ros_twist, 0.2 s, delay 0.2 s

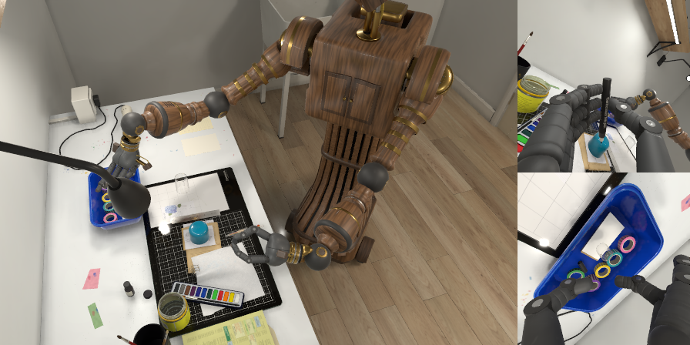R 682 -598 110, 32 -18 -93, 95 6 32, 28, tips 0 -24 128, 23 98 133, 0 22 130, -23 98 133. L 771 -92 202, 39 -90 20, -79 -21 58, 6, tips 0 14 144, 23 -9 146, 0 -9 146, -23 -9 146. Camera 1333 263 1186, -61 -32 -73, -46 89 0

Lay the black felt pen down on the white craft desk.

right_twist: {linear: {x: 0.020, y: 0.228, z: 0.044}, angular: {x: 0.32, y: 0.05, z: -0.42}}
right_gripper: {position: 0.028}
right_thumb: {thumb_x: 0.000, thumb_y: 0.000, thumb_z: 0.000}
right_index: {index_x: 0.000, index_y: 0.000, index_z: 0.000}
right_middle: {middle_x: 0.000, middle_y: 0.000, middle_z: 0.000}
right_ring: {ring_x: 0.000, ring_y: 0.000, ring_z: 0.000}
left_twist: {linear: {x: 0.000, y: 0.000, z: 0.000}, angular: {x: 0.00, y: 0.00, z: 0.00}}
left_gripper: {position: 0.000}
left_thumb: {thumb_x: 0.000, thumb_y: 0.000, thumb_z: 0.000}
left_index: {index_x: 0.000, index_y: 0.000, index_z: 0.000}
left_middle: {middle_x: 0.000, middle_y: 0.000, middle_z: 0.000}
left_ring: {ring_x: 0.000, ring_y: 0.000, ring_z: 0.000}
